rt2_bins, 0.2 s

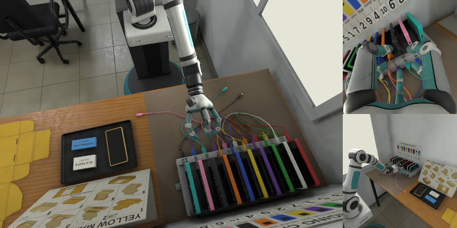R 757 150 955, 95 -1 -32, -32 -15 -94, 62, tips 0 -39 147, 37 -12 147, 23 31 147, -23 32 147, -37 -12 146. Base. Camera 921 6 1599, -39 5 -92, 18 98 -2

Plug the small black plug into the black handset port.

0 121 120 135 128 128 128 155 128 128 128 128 128 128 128 128 128 128 128 128 128 128 128 128 128 128
